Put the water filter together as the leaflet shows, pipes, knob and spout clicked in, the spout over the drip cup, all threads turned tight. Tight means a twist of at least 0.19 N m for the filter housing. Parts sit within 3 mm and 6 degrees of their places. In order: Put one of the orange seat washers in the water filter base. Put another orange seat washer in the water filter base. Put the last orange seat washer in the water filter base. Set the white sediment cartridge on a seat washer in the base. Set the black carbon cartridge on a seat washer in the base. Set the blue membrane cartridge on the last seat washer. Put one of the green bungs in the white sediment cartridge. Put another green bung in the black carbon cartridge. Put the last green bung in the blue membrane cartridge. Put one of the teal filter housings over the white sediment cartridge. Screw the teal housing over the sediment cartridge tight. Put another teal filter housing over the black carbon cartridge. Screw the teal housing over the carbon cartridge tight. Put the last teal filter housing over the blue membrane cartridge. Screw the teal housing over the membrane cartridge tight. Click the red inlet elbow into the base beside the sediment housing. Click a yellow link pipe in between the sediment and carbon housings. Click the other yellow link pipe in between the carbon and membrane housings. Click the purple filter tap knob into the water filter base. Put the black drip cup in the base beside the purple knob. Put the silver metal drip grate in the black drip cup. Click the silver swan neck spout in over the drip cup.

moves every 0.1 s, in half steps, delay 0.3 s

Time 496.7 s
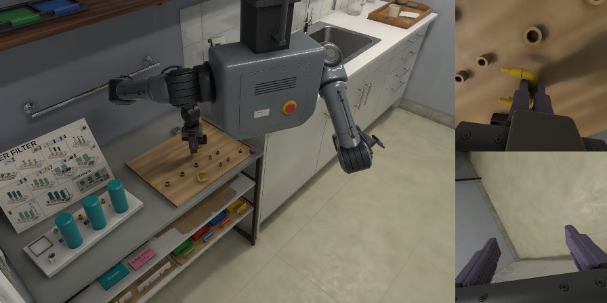C541 R665765551568570521435571474094e601691463 L457771564500600500400500492011e400668530

L474526502500482500500
L488530501500492500500
L498526498
L502514500
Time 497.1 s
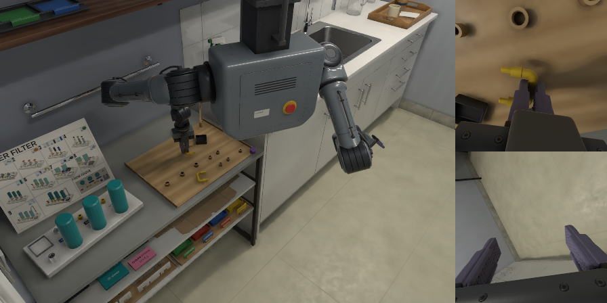C541 R665765551568570520435571474094e601691463 L446772565500600500406500467011e396667525

hold
hold
L500500500
L500500500500500500517
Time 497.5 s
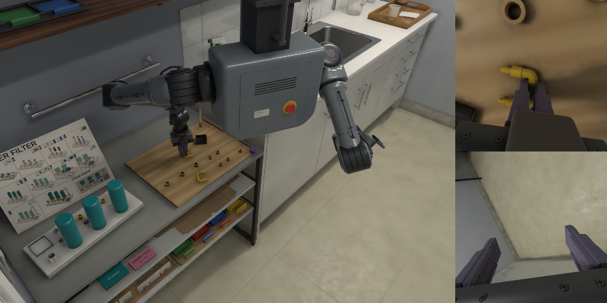C541 R665765551569570520435571474094e601691463 L445777565500600500407500463011e397670524

hold
hold
hold
hold
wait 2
